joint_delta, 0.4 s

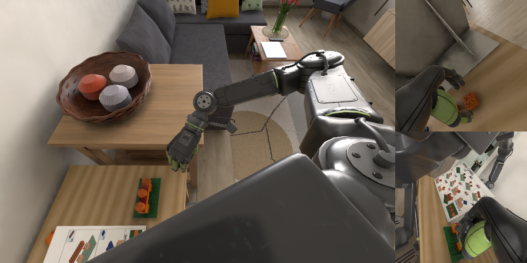R joints 75 50 -103 117 129 -49 -79, 255 -61 927, -21 26 -94, -48 82 33, 0, tips 21 44 80, 17 48 125, 6 43 74, -10 40 67, -22 39 60. L joints 45 94 -114 90 131 -53 -160, 64 499 756, -1 0 -100, 54 84 0, 52, tips 15 -13 124, 24 -81 125, 6 -80 125, -10 -40 66, -21 -39 59. Torso joints 470. Base. Head -26 58. Camera 83 -28 1424, 48 -23 -85, -44 -90 0

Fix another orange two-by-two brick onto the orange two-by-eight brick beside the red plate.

R500499500499500500500500t500500500i500499500m500500500r500500500l500500500 L494481493486517513494493t500495500i500505500m500505500r500500500l500500500 B500500500
